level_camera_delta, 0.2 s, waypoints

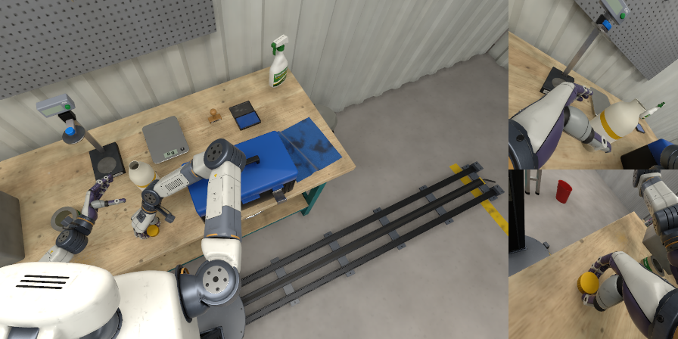R -415 1114 266, 0 100 0, -72 0 -69, 39, tips 16 19 125, 24 75 125, 6 71 125, -10 43 56, -22 41 51. L -527 986 389, 78 21 59, 60 0 -80, 96, tips 15 13 123, 21 -106 124, 4 -107 125, -12 -107 121, -28 -105 102. Base. Camera 1130, -1 90 43, 100 1 0

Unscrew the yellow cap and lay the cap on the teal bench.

R500498500500500500510t500494500i500507500m500508500r500500500l500500501 Lt500500500i500500500m500499500r500500500l500499500 B500500500
